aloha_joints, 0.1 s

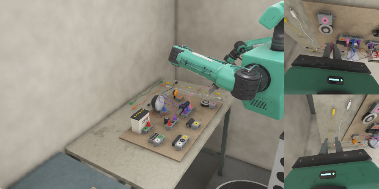R joints 91 80 -100 126 -107 54 -157, 524 -338 1041, 45 24 -86, -47 88 0, 22. L joints 96 -2 -111 118 59 -91 133, 435 -73 998, 56 9 -83, -14 99 1, 11. Torso joints 712. Base. Camera -354 1196 1740, 68 -58 -46, -67 -74 -6
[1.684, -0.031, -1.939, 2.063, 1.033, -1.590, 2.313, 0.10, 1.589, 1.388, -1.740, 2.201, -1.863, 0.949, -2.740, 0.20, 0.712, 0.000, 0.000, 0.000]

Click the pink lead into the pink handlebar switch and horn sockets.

[1.627, -0.131, -1.963, 1.971, 1.007, -1.598, 2.337, 0.00, 1.592, 1.386, -1.738, 2.204, -1.862, 0.955, -2.735, 0.20, 0.710, 0.000, 0.000, 0.000]
